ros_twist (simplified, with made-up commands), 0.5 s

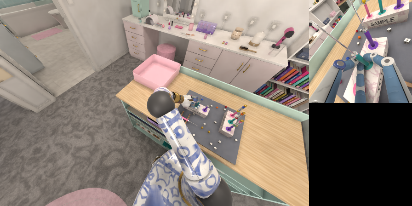R 529 157 77, 54 -72 -43, -61 1 -79, 3, tips 0 -5 146, 16 7 145, -6 3 146. Base. Camera -3 190 716, 47 31 -83, 55 -83 0

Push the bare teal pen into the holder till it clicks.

twist: {linear: {x: 0.001, y: 0.000, z: -0.020}, angular: {x: 0.00, y: 0.00, z: 0.00}}
gripper: {position: 0.028}
thumb: {thumb_x: 0.000, thumb_y: 0.008, thumb_z: -0.008}
index: {index_x: -0.010, index_y: -0.007, index_z: -0.011}
middle: {middle_x: 0.009, middle_y: -0.006, middle_z: -0.012}
cmd_vel: {linear: {x: 0.000, y: 0.000}, angular: {z: 0.000}}
